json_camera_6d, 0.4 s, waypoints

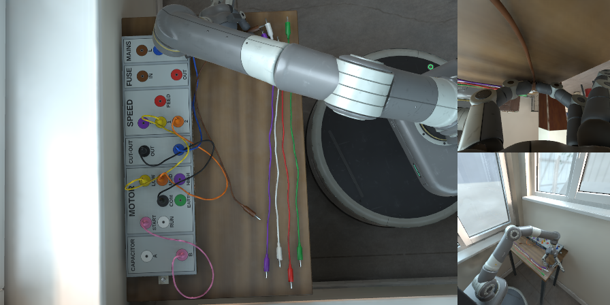R 50 -292 1408, 57 -16 81, -41 -90 11, 7, tips 0 -16 158, 30 121 160, 0 14 161, -30 125 157. Base. Camera 1373, -1 -12 -99
{"arm": {"position": [0.050, -0.292, 1.408], "rotation": [-0.711, 0.394, 0.582, -0.413, -0.904, 0.107], "gripper": 0.007, "thumb": [0.000, -0.016, 0.158], "index": [0.030, 0.121, 0.160], "middle": [0.000, 0.014, 0.161], "ring": [-0.030, 0.125, 0.157]}, "base": [0.000, 0.000, 0.000]}

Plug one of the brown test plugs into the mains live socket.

{"arm": {"position": [0.049, -0.293, 1.404], "rotation": [-0.711, 0.394, 0.582, -0.413, -0.904, 0.107], "gripper": 0.000, "thumb": [0.000, -0.013, 0.157], "index": [0.030, 0.121, 0.159], "middle": [0.000, 0.008, 0.158], "ring": [-0.030, 0.118, 0.163]}, "base": [0.000, 0.000, 0.000]}
